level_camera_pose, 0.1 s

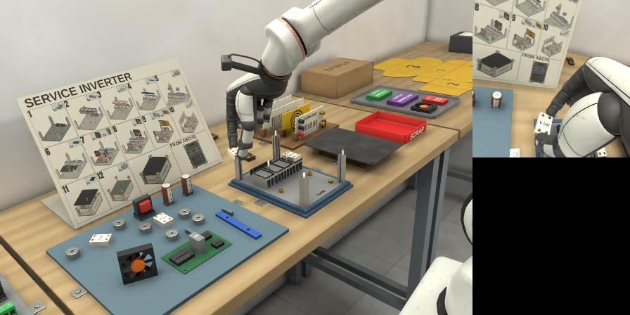R -26 398 922, -20 98 -6, -32 -1 95, 18, tips 21 38 177, 21 93 178, 9 63 90, -14 59 81, -31 59 73. Base. Camera 512, -3 42 91, 100 7 0
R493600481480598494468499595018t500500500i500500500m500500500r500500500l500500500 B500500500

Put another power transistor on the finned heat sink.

R500599484481598493461499592003t500509498i501492498m500501499r500501499l501500500
